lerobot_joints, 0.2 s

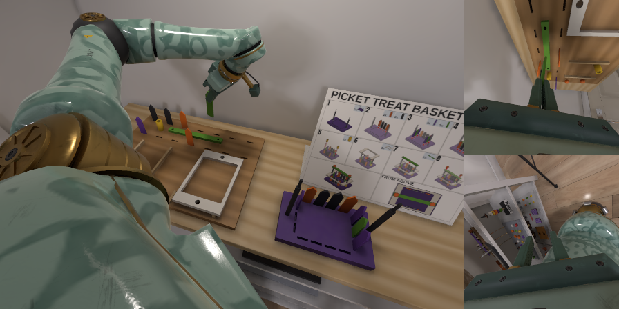R joints -2 46 -79 66 -99 -37 77, 147 -298 538, 54 37 -76, -69 -32 -65, 34. L joints 119 77 -118 104 -164 137 -101, 392 555 1035, -18 55 -82, -95 -31 0, 4. Torso joints 334. Base. Head 54 47. Camera 114 64 1370, 40 55 -73, 81 -59 0
{"right_j1.pos": -1.9, "right_j2.pos": 45.6, "right_j3.pos": -79.3, "right_j4.pos": 65.7, "right_j5.pos": -98.9, "right_j6.pos": -36.7, "right_j7.pos": 77.4, "right_grip.pos": 31, "left_j1.pos": 119.4, "left_j2.pos": 76.5, "left_j3.pos": -117.7, "left_j4.pos": 103.7, "left_j5.pos": -164.2, "left_j6.pos": 137.3, "left_j7.pos": -100.6, "left_grip.pos": 3, "t1.pos": 334.2, "forward.pos": 0.0, "left.pos": 0.0, "turn_left.pos": 0.0, "pan.pos": 53.8, "tilt.pos": 46.7}

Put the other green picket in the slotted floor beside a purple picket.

{"right_j1.pos": -1.8, "right_j2.pos": 45.6, "right_j3.pos": -79.3, "right_j4.pos": 65.7, "right_j5.pos": -98.9, "right_j6.pos": -36.7, "right_j7.pos": 77.5, "right_grip.pos": 31, "left_j1.pos": 124.5, "left_j2.pos": 74.1, "left_j3.pos": -120.9, "left_j4.pos": 114.0, "left_j5.pos": -162.8, "left_j6.pos": 139.0, "left_j7.pos": -100.1, "left_grip.pos": 0, "t1.pos": 334.3, "forward.pos": 0.0, "left.pos": 0.1, "turn_left.pos": 0.0, "pan.pos": 53.7, "tilt.pos": 46.7}
